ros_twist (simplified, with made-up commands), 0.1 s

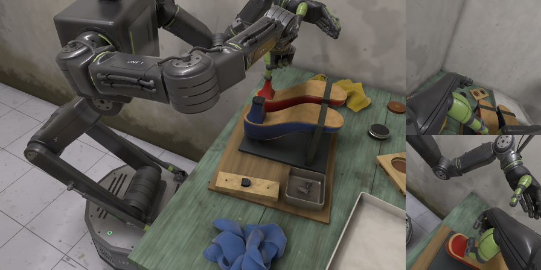R 468 29 963, 0 -2 -100, 14 99 -2, 10, tips 18 29 108, 18 65 108, 6 43 74, -10 40 66, -21 39 59. L 576 121 1064, 18 -90 -40, -98 -14 -13, 96, tips 15 12 123, 21 -106 124, 4 -106 125, -13 -107 122, -28 -104 102. Base. Camera 455 -810 1474, -16 72 -68, 98 22 0

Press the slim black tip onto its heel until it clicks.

right_twist: {linear: {x: 0.004, y: -0.017, z: 0.088}, angular: {x: 0.00, y: 0.00, z: 0.00}}
right_gripper: {position: 0.016}
right_thumb: {thumb_x: 0.000, thumb_y: 0.000, thumb_z: 0.000}
right_index: {index_x: 0.000, index_y: 0.000, index_z: 0.000}
right_middle: {middle_x: 0.000, middle_y: 0.000, middle_z: 0.000}
right_ring: {ring_x: 0.000, ring_y: 0.000, ring_z: 0.000}
right_little: {little_x: 0.000, little_y: 0.000, little_z: 0.000}
left_twist: {linear: {x: 0.000, y: 0.000, z: 0.000}, angular: {x: 0.00, y: 0.00, z: 0.00}}
left_gripper: {position: 0.096}
left_thumb: {thumb_x: 0.000, thumb_y: 0.000, thumb_z: 0.000}
left_index: {index_x: 0.000, index_y: 0.000, index_z: 0.000}
left_middle: {middle_x: 0.000, middle_y: 0.000, middle_z: 0.000}
left_ring: {ring_x: 0.000, ring_y: 0.000, ring_z: 0.000}
left_little: {little_x: 0.000, little_y: 0.000, little_z: 0.000}
cmd_vel: {linear: {x: 0.000, y: 0.000}, angular: {z: 0.00}}
